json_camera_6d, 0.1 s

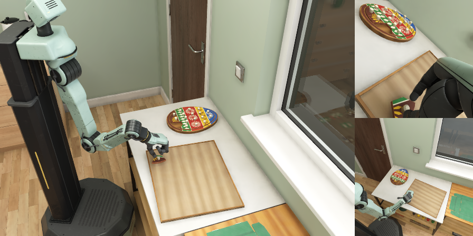R -99 183 1779, 2 80 60, 87 -32 38, 9, tips 19 36 148, 21 77 150, 8 52 89, -13 48 80. Base. Camera 2025, -2 -80 -60
{"arm": {"position": [-0.099, 0.183, 1.779], "rotation": [-0.495, -0.515, 0.699, 0.869, -0.316, 0.382], "gripper": 0.009, "thumb": [0.019, 0.036, 0.148], "index": [0.021, 0.077, 0.150], "middle": [0.008, 0.052, 0.089], "ring": [-0.013, 0.048, 0.080]}, "base": [0.000, 0.000, 0.000]}

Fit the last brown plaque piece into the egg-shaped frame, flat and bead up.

{"arm": {"position": [-0.099, 0.187, 1.782], "rotation": [-0.495, -0.515, 0.699, 0.868, -0.316, 0.382], "gripper": 0.009, "thumb": [0.019, 0.037, 0.148], "index": [0.021, 0.077, 0.150], "middle": [0.008, 0.052, 0.090], "ring": [-0.014, 0.049, 0.079]}, "base": [0.000, 0.000, 0.000]}
